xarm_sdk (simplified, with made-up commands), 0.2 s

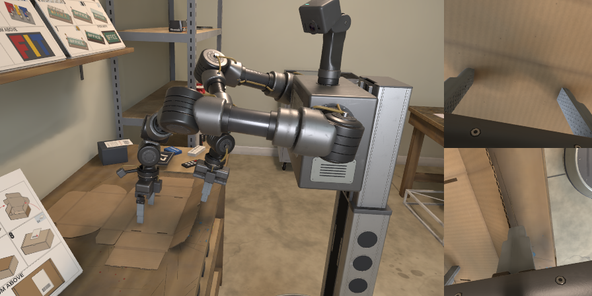R 409 34 874, 23 1 -97, -97 2 -23, 0. L 600 73 836, 10 0 -100, -2 -100 0, 110. Base. Camera 289 1073 1437, 6 -94 -35, -100 -7 3
right.set_servo_cartesian([409.2, 33.6, 874.2, -166.5, 1.0, -91.0])
right.set_gripper_position(0)
left.set_servo_cartesian([600.1, 72.8, 835.6, 180.0, -5.7, -1.1])
left.set_gripper_position(847)
base.move(0.0, 0.0, 0.0)

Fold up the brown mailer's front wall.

right.set_servo_cartesian([436.4, 29.7, 880.7, -162.8, 4.2, -90.3])
left.set_servo_cartesian([599.3, 73.7, 820.4, 180.1, -4.9, -1.2])
left.set_gripper_position(850)
base.move(0.1, 0.0, 0.0)
